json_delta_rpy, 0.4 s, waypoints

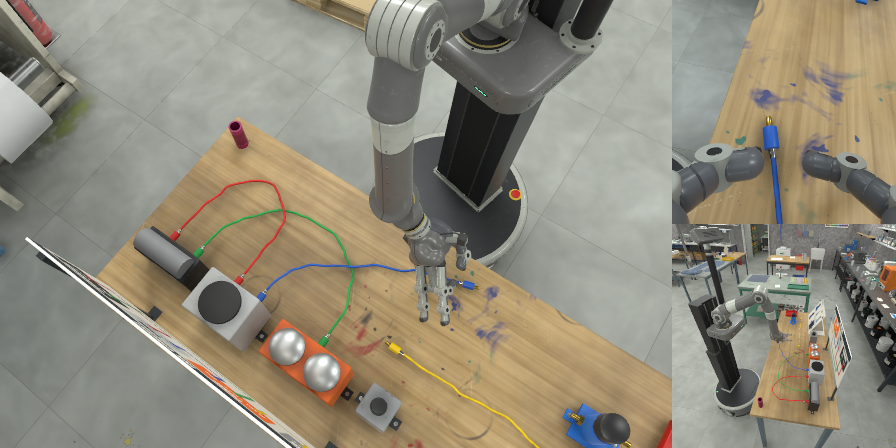R 426 322 61, -15 67 -73, 94 33 11, 29, tips 0 -28 157, 30 124 157, 0 25 160, -30 125 157. Base. Camera 823 460 1297, -21 -32 -92, -75 66 -7

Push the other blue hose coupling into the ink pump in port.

{"arm": {"position": {"x": -6.0, "y": 6.1, "z": 0.7}, "rotation": {"roll": -0.5, "pitch": 0.0, "yaw": 1.1}, "thumb": {"thumb_x": 0.0, "thumb_y": -0.4, "thumb_z": 0.0}, "index": {"index_x": 0.0, "index_y": -0.2, "index_z": 0.1}, "middle": {"middle_x": 0.0, "middle_y": -0.1, "middle_z": -0.1}, "ring": {"ring_x": 0.0, "ring_y": 0.6, "ring_z": -0.5}}, "base": {"forward": 0.1, "left": 0.0, "turn_left": 0.0}}
